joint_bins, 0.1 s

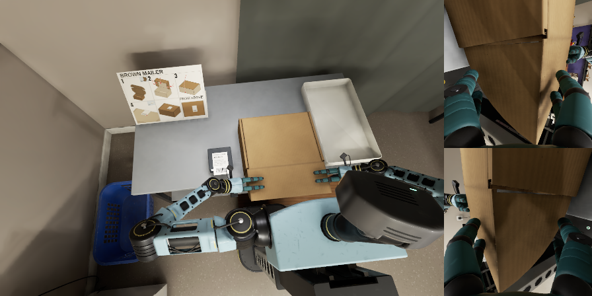R joints 69 100 -115 133 -43 35 -113, 256 -181 101, 8 83 -55, 11 -56 -82, 112, tips 19 -63 133, 19 65 131, -19 66 131, -19 -61 133. L joints 69 94 -117 137 -50 27 -105, 256 142 101, 8 -83 -55, -12 -56 82, 112, tips 19 63 132, 19 -65 131, -19 -66 131, -19 61 133. Torso joints 721. Base. Camera 73 272 1060, 37 -1 -93, -10 -99 -3

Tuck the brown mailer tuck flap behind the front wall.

128 128 128 128 128 128 128 255 128 128 128 128 128 128 128 128 128 128 127 127 128 128 128 128 128 128 128 255 128 128 128 128 128 128 128 128 128 128 129 128 128 128 128 128
